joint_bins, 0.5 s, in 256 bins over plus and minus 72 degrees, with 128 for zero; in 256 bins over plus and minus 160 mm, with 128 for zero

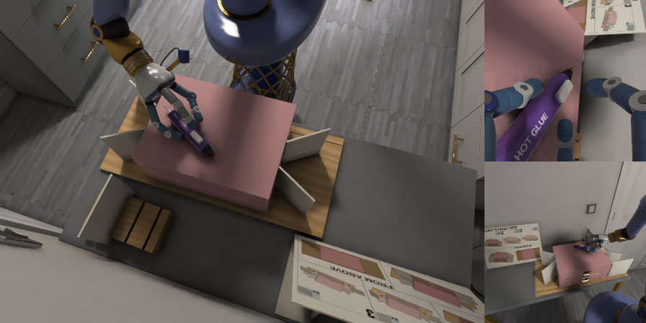R joints 14 30 -8 120 79 66 -87, 515 60 206, 35 79 -49, 89 -13 43, 54, tips 0 -35 146, 30 18 146, -30 17 147. Torso joints 577. Base. Camera 756 323 807, -32 -18 -93, -40 92 -4

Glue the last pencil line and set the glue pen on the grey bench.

127 133 130 128 133 125 123 97 128 128 128 128 128 128 128 128 128 128 128 128 128
